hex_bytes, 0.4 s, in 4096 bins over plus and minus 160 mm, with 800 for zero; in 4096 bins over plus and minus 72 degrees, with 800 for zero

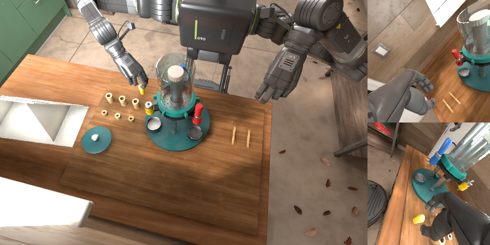R -181 663 528, 0 100 0, 75 0 -66, 39, tips 15 20 124, 24 74 125, 7 73 125, -10 40 66, -21 39 59. L 240 474 338, 0 100 0, 49 0 87, 20, tips 15 -29 124, 24 -64 125, 6 -64 126, -10 -41 66, -21 -39 60. Base. Camera 755, 1 89 45, 100 -1 0

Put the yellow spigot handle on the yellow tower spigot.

8057FB8087FF807802992800800800800800800800800800800800800800800800800800800800800800CA7800800800800800800800800800800800800800800800800800800
